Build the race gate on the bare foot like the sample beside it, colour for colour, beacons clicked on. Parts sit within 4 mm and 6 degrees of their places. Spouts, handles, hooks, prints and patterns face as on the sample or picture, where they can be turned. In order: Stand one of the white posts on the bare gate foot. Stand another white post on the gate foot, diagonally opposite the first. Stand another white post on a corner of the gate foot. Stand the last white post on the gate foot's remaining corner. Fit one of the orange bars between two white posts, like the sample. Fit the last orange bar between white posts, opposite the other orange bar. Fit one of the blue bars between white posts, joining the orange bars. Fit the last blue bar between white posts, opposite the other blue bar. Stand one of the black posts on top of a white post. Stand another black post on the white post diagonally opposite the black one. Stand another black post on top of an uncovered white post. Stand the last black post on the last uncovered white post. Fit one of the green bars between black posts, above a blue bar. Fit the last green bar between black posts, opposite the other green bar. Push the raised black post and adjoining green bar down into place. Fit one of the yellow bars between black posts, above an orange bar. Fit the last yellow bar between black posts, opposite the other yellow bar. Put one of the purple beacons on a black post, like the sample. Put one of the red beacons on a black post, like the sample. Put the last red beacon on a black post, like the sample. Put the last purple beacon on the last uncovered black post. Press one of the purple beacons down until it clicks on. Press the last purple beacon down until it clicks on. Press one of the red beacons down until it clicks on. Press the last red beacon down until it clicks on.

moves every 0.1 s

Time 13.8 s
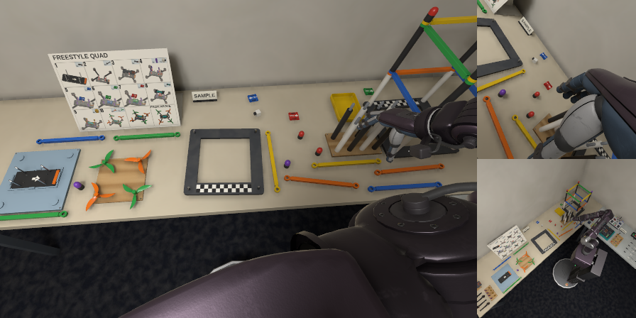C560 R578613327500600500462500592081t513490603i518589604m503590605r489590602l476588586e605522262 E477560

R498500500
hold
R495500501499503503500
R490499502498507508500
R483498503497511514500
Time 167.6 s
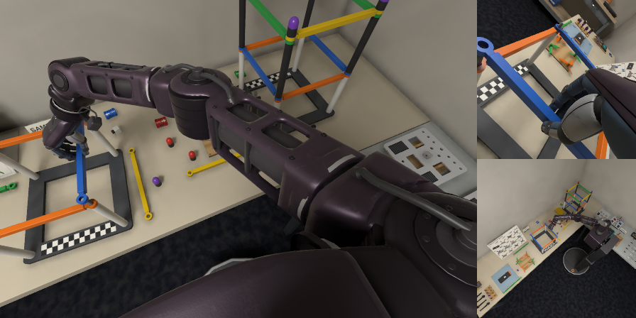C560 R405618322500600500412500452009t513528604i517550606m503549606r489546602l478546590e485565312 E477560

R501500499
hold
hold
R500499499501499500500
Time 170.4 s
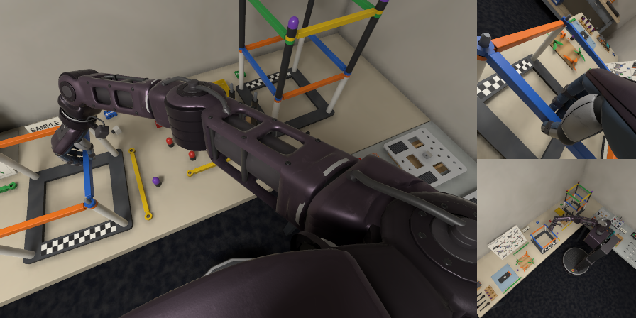C560 R405624323500600501413500451009t513528604i517550606m503549606r489546602l478546590e483569309 E477560

hold
hold
hold
E500496
E500480
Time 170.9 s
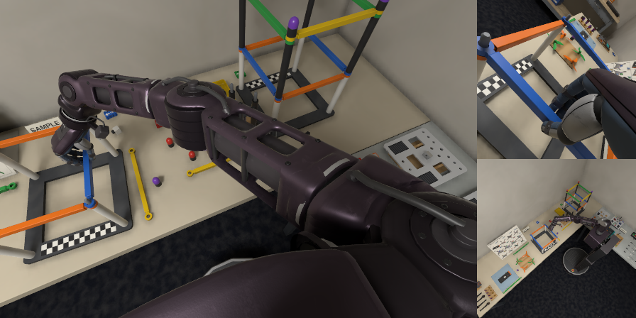C560 R405624322500600501413500451009t513528604i517550606m503549606r489546602l478546590e483569309 E477560

E500458
E500445
E500452
hold
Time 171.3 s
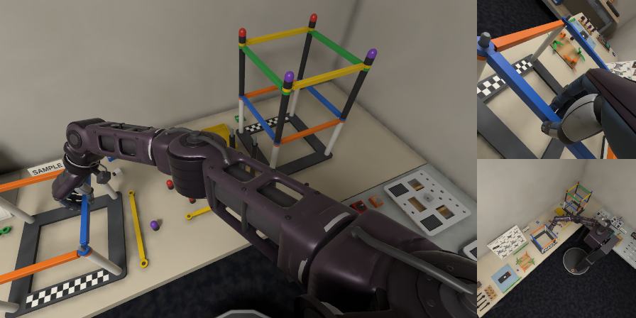C550 R405628320500600501413500451009t513528604i517550606m503549606r489546602l478546590e483572306 E477550

hold
hold
hold
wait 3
R500499499t499506498i500497499m500499500r500498499
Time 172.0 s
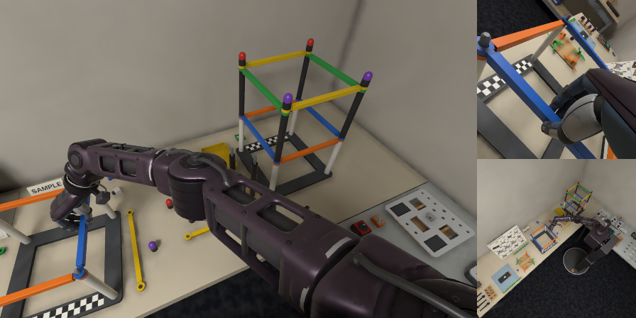C547 R405629319500600501413500451009t513528604i517550606m503549606r489546602l478546590e483573306 E477547

R500498499t500499500i500501500m500501500r500501500
Rt500498500i500502500m500503500r500502500l500503500
R501498499t500496500i500504500m500505500r500504500l500505500
R501498499t499489500i500512500m500512500r500514500l498514501
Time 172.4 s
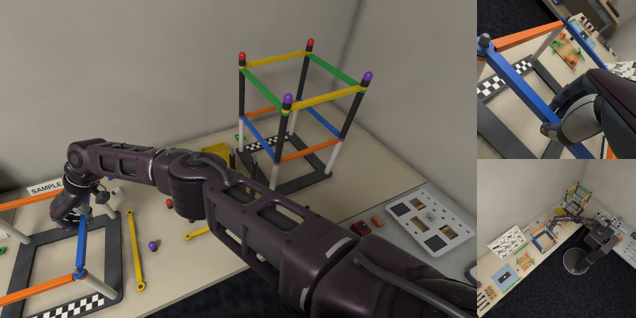C547 R405628319500600501413500451014t513525604i517553606m503552606r489548602l478548590e483573306 E477547

R500496499i500511499m500511499r501512500l499514501
R500491499t500493500i500507499r501511500l499512501
R500486499t500498500r500506500l500507500
R500488499i501500500m500501500r500503500
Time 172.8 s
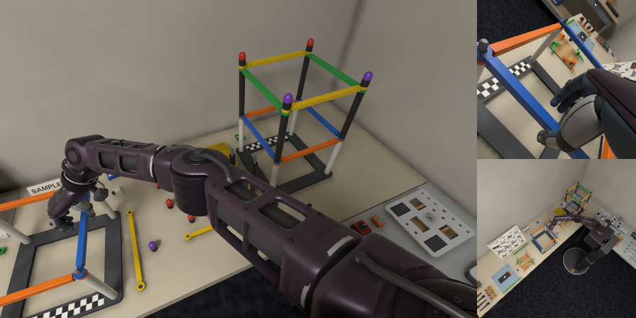C547 R405625319500600501413501451034t513516604i517562605m503562605r490562603l477563592e484571307 E477547

R500496499
R500506498
R500513498
R500511498
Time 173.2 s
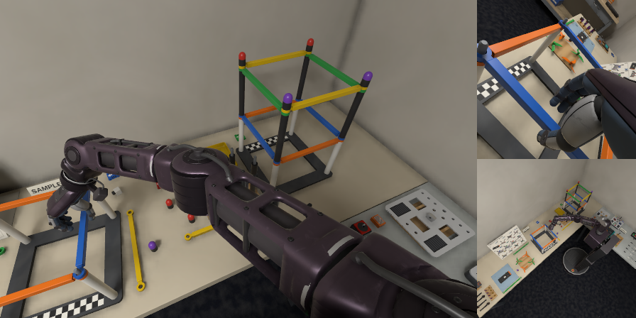C547 R405626319500600501413500451034t513516604i518562605m503563605r490563603l476564591e484572307 E477547

hold
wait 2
Rt500499500i500501500
Rt500494501i500508502m500504501r500496498l501499500
Rt500484501i501517501m501513501r500483489l503488497
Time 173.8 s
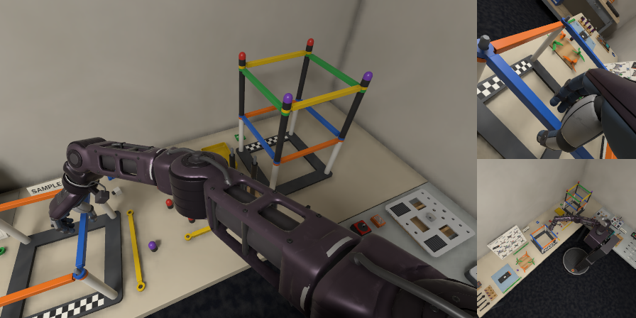C547 R405628319500600501413500451036t513515605i518564606m503563605r490562602l477564591e484573306 E477547

Rt500477500i502522500m502522501r501473472l505474486
Rt500479498i502518498m502523500r502475460l505470468
Ri501511498m501516499r502488465l503480465
Rr500497480l500494475
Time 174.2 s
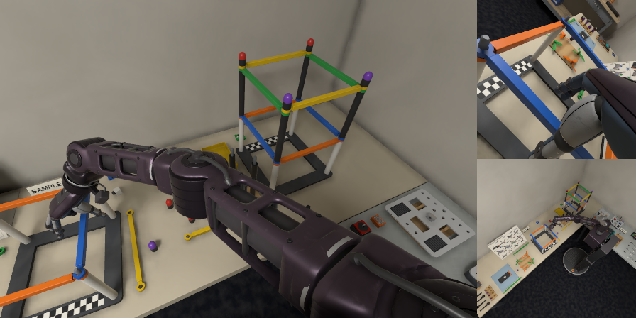C547 R405628319500600501413500451081t513492604i520588605m505588606r491533563l482532563e484573306 E477547

Rm500502499r500501493l500500488
Rr500500498
R501494499t500511501i500488501m500488500l501500497
R502484500r500500499
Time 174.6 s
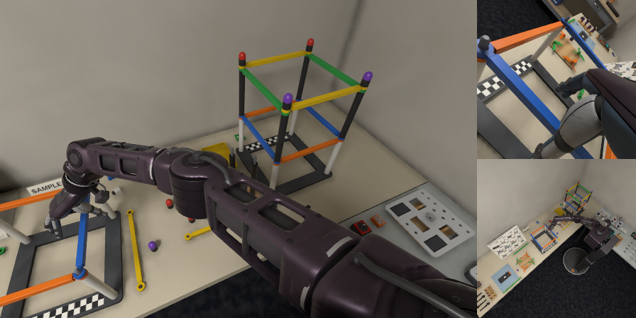C547 R405627319500600501413501451081t513492604i520586605m505588605r492534556l482532551e484572306 E477547

R507474503500504501500t500514501i500488500m500489500
R515468507500508501500t500511500i500491500m500489500
R524471511500513500500t500511500i500489500m500488500e538483531
R530480514500517500500t500512500i500489500m500488500
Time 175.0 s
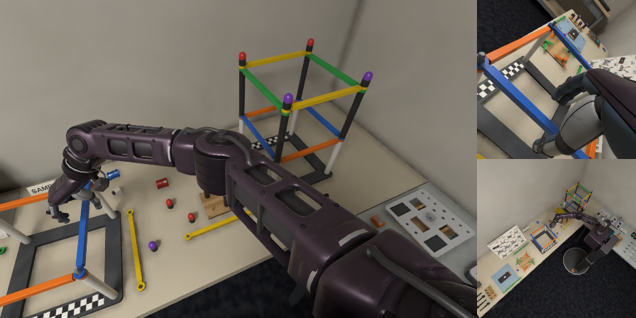C547 R410616322500600501408500460051t513507605i520571606m505572606r491534556l482533550e494567315 E477547

R533490515499519500500t500502500i500501500m500500499
R535497515499520500500t500508499i500498499m500498499r500500499l500500499
R534501516499520500500t500503500i500497500m500496500r501500500
R534502516499520500500i500495500m500495501r501500500
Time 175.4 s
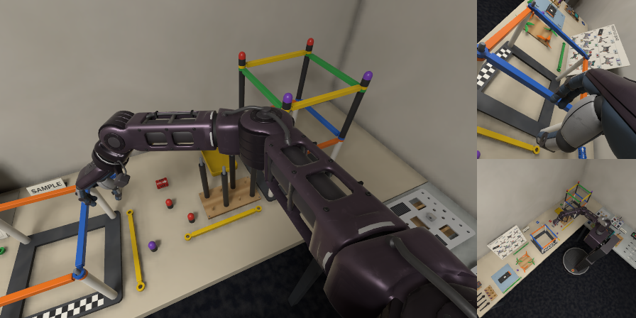C547 R423614328500600501401500486038t513516604i520566605m505567605r492534555l482533550e512564323 E477547

R534503517499520500500i500496500m500496500r500500501
R534502517500520500500t500505499r499500500
R533502516500520500500t500501500i500499500l500500501
R533503516500520500500e533496503
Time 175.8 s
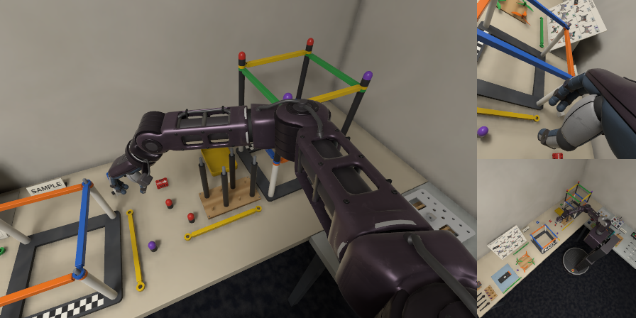C547 R437615335499600501401499513031t513518604i520562605m505563605r491533555l482533550e526563326 E477547

R534503516500520500500t500498500e532496502
R534502516500519500500
R534503516500520499500
R533502516499520499500
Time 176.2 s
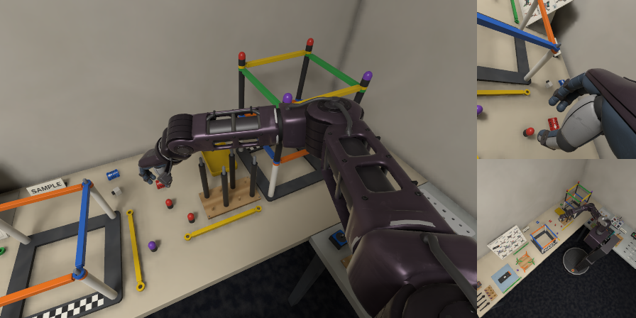C547 R451616342499600501408499539033t512517604i520562606m505563605r491533555l482533550e539562327 E477547

R533502516499520500500
R533502516500520500500
R534503517500520500500
R533503517500520500500
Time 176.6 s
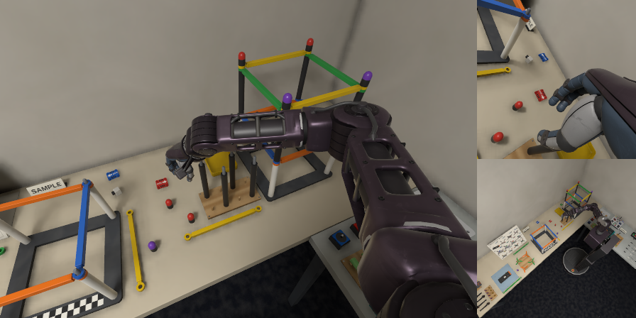C547 R462617348499600500420499560033t512516604i520562606m505563605r491533555l482533550e549564325 E477547

R534503516500520499500e521499495
R533502516500520499500
R533502516500519500500
R533502517500519500500
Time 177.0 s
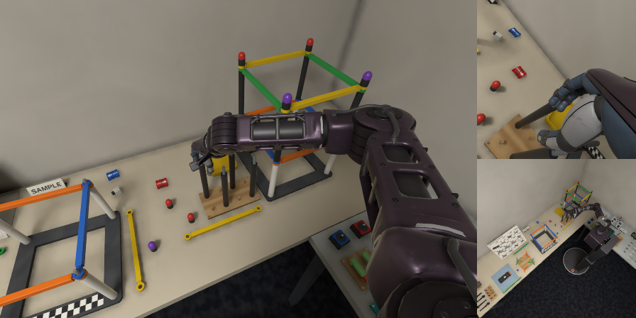C547 R478619356499600500442500582033t512516604i520562606m505563605r491533555l482533550e557564322 E477547

R531502515500518500500
R524502512500515500500
R515501507500510499500
R507500503
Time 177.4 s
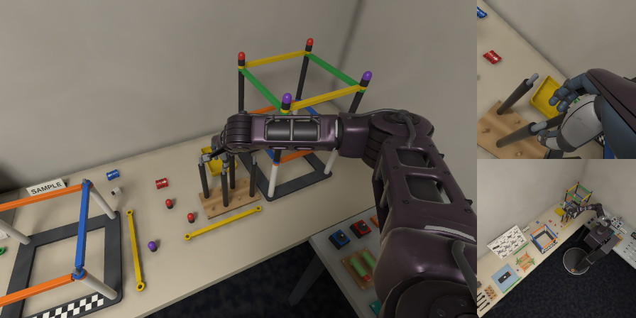C547 R487619361499600500459500591033t512516604i520562606m505563605r491533555l482533550e562565320 E477547

hold
hold
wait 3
R498499498
hold
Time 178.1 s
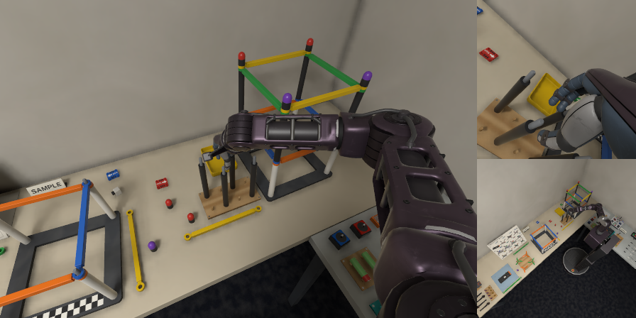C547 R488619361500600500461500592033t512516604i520562606m505563605r491533555l482533550e562565320 E477547

hold
hold
R499507499501500500500
R498515499
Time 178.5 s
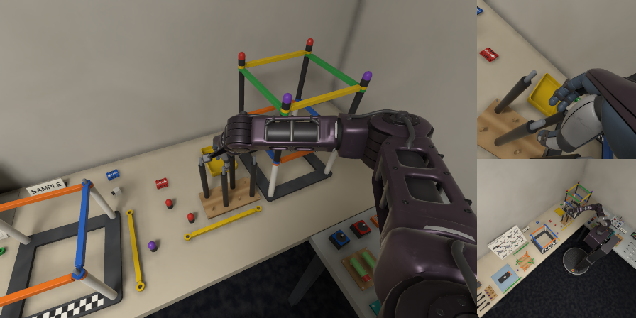C547 R488621361500600500461500592033t512516604i520562606m505563605r491533555l482533550e562565321 E477547

R498523499
R499525499e497509499
R500525499
R500522499
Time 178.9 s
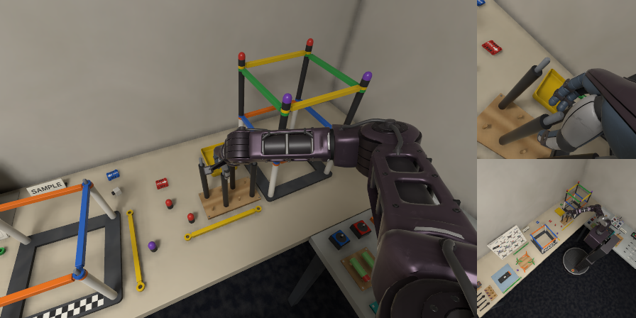C547 R488631361500600500461500592033t512516604i520562606m505563605r491533555l482533550e560569320 E477547

R499520499
R499517499
R499515499
R499512499
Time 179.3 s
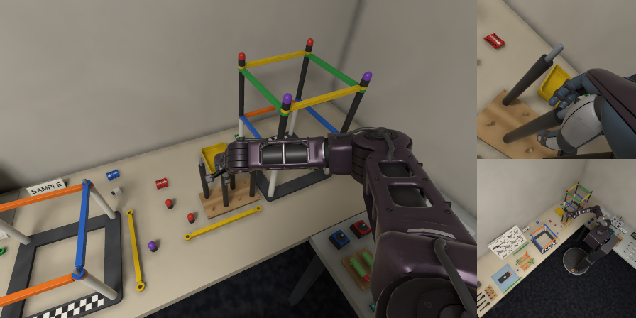C547 R488638361500600500461500592033t512516604i520562606m505563605r491533555l482533550e559573320 E477547

R499508498
hold
hold
R500499499
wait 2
Rt500505500i500495500m500496500
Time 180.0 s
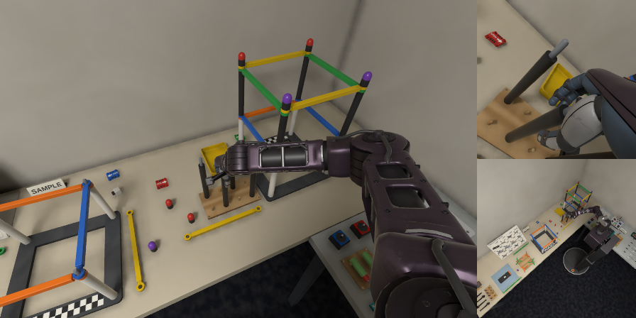C547 R488639361500600500461500592033t512516604i520562606m505563605r491533555l482533550e559574319 E477547

hold
R500499499i500494500m500496500
Rt500504500i500494500m500496500
Rt500503500i500494500m500496500
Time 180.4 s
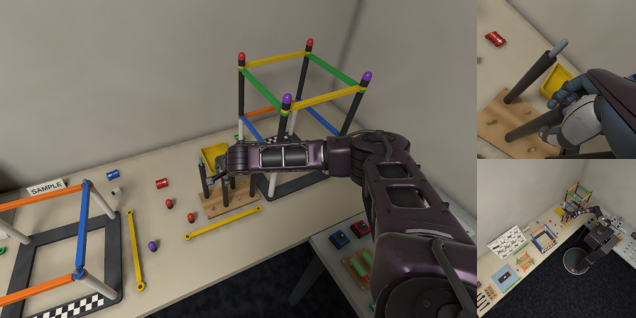C547 R488639361500600500461500592023t513521604i520556606m505558605r491533555l482533550e559574319 E477547

Rt500503500i500494500m500496500
Rt500503500i500494500m500496500
Rt500504500i500494499m500496500
Rt500499500i500499499m500496500
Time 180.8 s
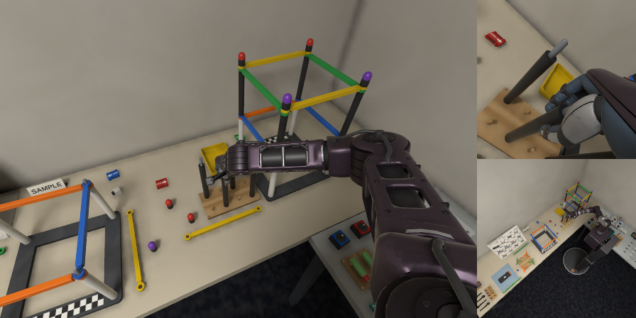C547 R488639361500600500461499592016t512523605i520550606m505553605r491533555l482533550e559574319 E477547

Rm500496500
Rm500495500
Rt501503500i500499500m501500500
Rt501510498i499496499m500499499r500500499l500500499
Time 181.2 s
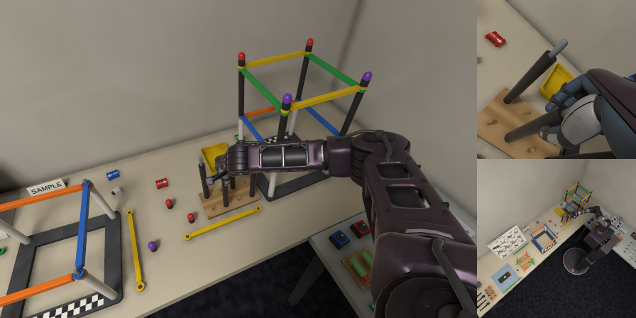C547 R488639361500600500461500592016t512521605i520550605m505550605r491533555l482533550e559574319 E477547

Rt501516496i499494498m500497498r500500497l501500498
R500498499m500495497
R500491499t500510497l501501498
R499483499r500500498l501500498
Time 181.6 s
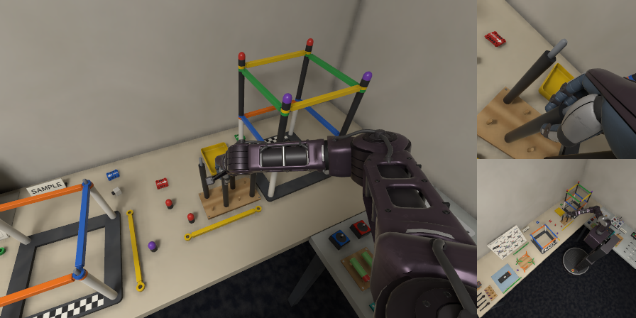C547 R488638361500600500461500592013t512525604i520550605m506551605r491533553l482533548e559574319 E477547

R496474496500499500500r500500498
R491469491500498500500t501510497m499495498r500500498l500500498e502484504
R483465483500496500500e496483506
R474466474500495500500i499495499r500500498l500500498e490486507
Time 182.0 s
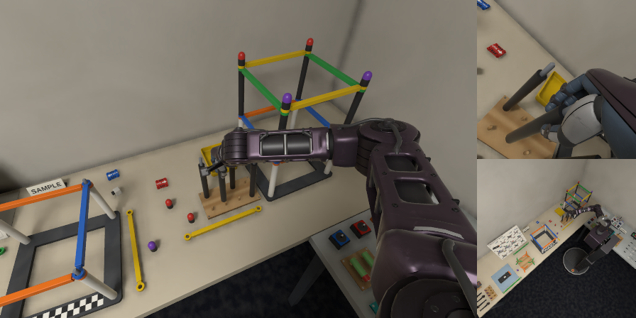C547 R485627358500600501458499591013t512524604i520550605m505551605r491533551l482533546e559568321 E477547

R466467467500493500500e483489508
R462470463500492500500t501511497r500501498l500501498e476490509
R461472461500492500500t502512497i499494498r500501498e472485510
R460473460500492500500t502514496i499493497m500494497e466474511
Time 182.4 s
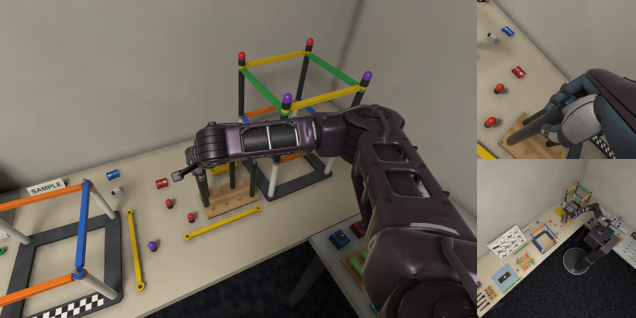C547 R471615345499600501450499586013t512525604i520550605m505551605r492534549l482534544e551563324 E477547

R460473460500492500500i498492497m500493497r500501499l500501499e461464510
R460472460499492500500r500501499
R461472461499492500500
R461472460500492500500t501512497i499494498m500495498r500501499e454443497
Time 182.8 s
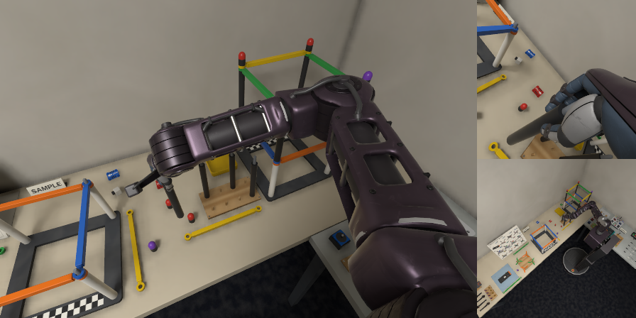C547 R456604330499600500441499581013t512525604i520550605m505551604r492535548l482535543e536553328 E477547

R461473461500492500500t501513496i499493498m500494498e450434491
R461472462500492499500t501512497i499494498m500495498r500501499e454447487
R460473460499491500500t501511497e457466484
R460472461500491500500t501510497i499495498m500496498e459470482
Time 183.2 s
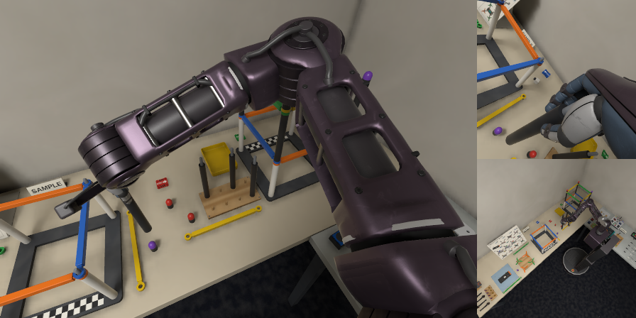C547 R440594315500600500432500573013t512524604i520550605m505551605r492536547l482535543e517532323 E477547

R461472461500492500500t501511497i499494498m500495498e461477481
R461473460500492500500t501510497i499495498m500496498e462484480
R462474462500492500500i499494498m500495498e464487479
R464475464500492501500i499495498e467494481
